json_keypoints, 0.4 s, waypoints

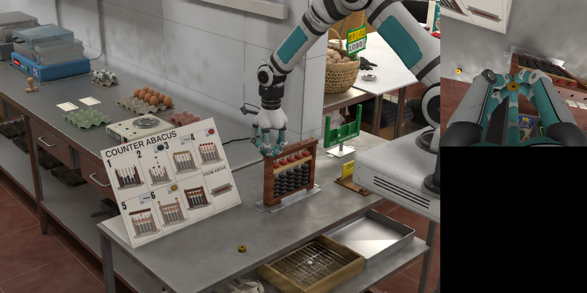R 619 62 205, -1 0 -100, -60 -80 0, 18, tips 0 -17 146, 16 -8 146, 10 13 145, -10 14 145, -19 3 146. Base. Camera -635 1212 987, 73 -55 -41, -61 -79 0
{"arm": {"points": [619.7, 61.9, 324.8, 630.5, 77.4, 204.7, 607.6, 46.8, 204.8], "thumb": [0.0, -17.4, 145.7], "index": [15.7, -7.7, 145.6], "middle": [10.3, 13.2, 144.9], "ring": [-10.2, 13.7, 145.3], "little": [-18.7, 2.9, 145.9]}, "base": [0.0, 0.0, 0.000]}

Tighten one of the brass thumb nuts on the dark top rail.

{"arm": {"points": [618.8, 61.2, 325.4, 637.9, 67.3, 205.4, 600.0, 55.4, 205.3], "thumb": [0.0, -17.1, 145.2], "index": [16.0, -7.1, 145.5], "middle": [11.1, 13.5, 144.9], "ring": [-10.2, 14.8, 145.3], "little": [-19.7, -0.3, 146.4]}, "base": [-0.3, 0.0, 0.000]}
